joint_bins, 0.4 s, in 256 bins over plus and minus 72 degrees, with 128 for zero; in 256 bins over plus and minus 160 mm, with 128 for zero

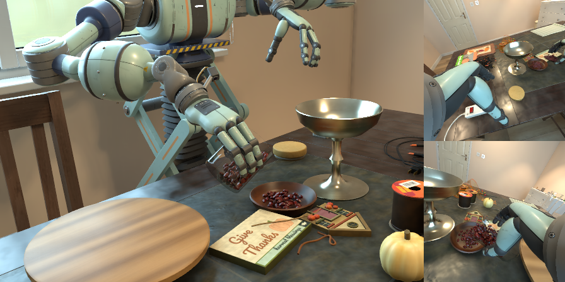R joints 55 62 -60 92 43 -41 61, 669 -381 90, 31 23 -92, 93 -27 25, 66, tips 18 5 124, 22 86 125, 4 87 126, -13 89 121. L joints 92 28 -84 123 55 -84 108, 484 -25 215, 3 -35 -94, -100 -9 0, 96, tips 15 12 123, 21 -101 126, 4 -106 125, -13 -107 122. Torso joints 324. Camera 1209 -925 385, -72 62 -31, 67 74 -5

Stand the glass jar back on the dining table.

128 138 123 128 183 153 92 137 128 128 128 128 128 128 128 128 128 128 128 128 128 128 128 128 128 128 128 255 128 128 128 128 128 128 128 128 128 128 128 128 129
